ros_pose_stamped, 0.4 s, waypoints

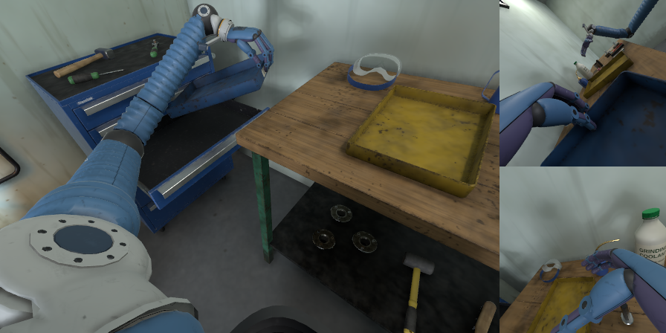R 766 -98 1123, 4 89 -45, 99 -9 -9, 116, tips 15 -27 139, 23 111 142, 6 111 142, -11 111 137. L 718 557 989, 19 -44 -88, -29 83 -48, 1, tips 14 -35 145, 23 -52 142, 6 -50 141, -10 -48 138. Head 41 37. Camera 122 60 1286, 50 52 -69, 65 -75 -9
right_pose: {position: {x: 0.7661, y: -0.0979, z: 1.1234}, orientation: {x: -0.646, y: -0.556, z: -0.361, w: 0.380}}
right_gripper: {position: 0.1162}
right_thumb: {thumb_x: 0.0150, thumb_y: -0.0270, thumb_z: 0.1387}
right_index: {index_x: 0.0230, index_y: 0.1107, index_z: 0.1422}
right_middle: {middle_x: 0.0061, middle_y: 0.1109, middle_z: 0.1421}
right_ring: {ring_x: -0.0106, ring_y: 0.1115, ring_z: 0.1375}
left_pose: {position: {x: 0.7175, y: 0.5572, z: 0.9888}, orientation: {x: -0.167, y: 0.955, z: -0.239, w: 0.057}}
left_gripper: {position: 0.0014}
left_thumb: {thumb_x: 0.0144, thumb_y: -0.0347, thumb_z: 0.1448}
left_index: {index_x: 0.0230, index_y: -0.0519, index_z: 0.1423}
left_middle: {middle_x: 0.0059, middle_y: -0.0502, middle_z: 0.1414}
left_ring: {ring_x: -0.0102, ring_y: -0.0483, ring_z: 0.1382}
head: {pan: 0.722, tilt: 0.652}

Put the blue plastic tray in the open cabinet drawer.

right_pose: {position: {x: 0.7659, y: -0.0979, z: 1.1235}, orientation: {x: -0.645, y: -0.556, z: -0.361, w: 0.380}}
left_pose: {position: {x: 0.6931, y: 0.6115, z: 0.9115}, orientation: {x: 0.076, y: 0.964, z: -0.255, w: -0.005}}
left_gripper: {position: 0.0000}
left_thumb: {thumb_x: 0.0155, thumb_y: -0.0591, thumb_z: 0.1401}
left_index: {index_x: 0.0195, index_y: -0.0338, index_z: 0.1335}
left_middle: {middle_x: 0.0054, middle_y: -0.0435, middle_z: 0.1379}
left_ring: {ring_x: -0.0104, ring_y: -0.0448, ring_z: 0.1358}
